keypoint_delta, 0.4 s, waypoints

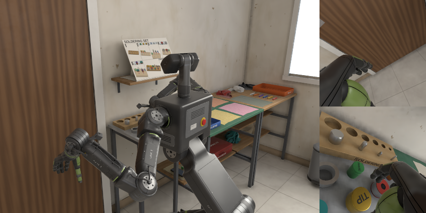R -70 648 1631, -1 99 10, -24 -10 96, 77, tips 15 1 125, 23 93 126, 6 93 125, -10 40 66, -21 39 60. L -360 587 905, 0 100 0, 75 0 -67, 96, tips 15 12 123, 21 -106 124, 4 -106 125, -13 -107 122, -28 -104 102. Base. Camera 711, 0 31 95, 100 0 0

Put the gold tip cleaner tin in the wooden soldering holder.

R500539501498500496498499505t500500500i500500500m500500500r500500500l500500501 L500500500500500500500500500 B500500500
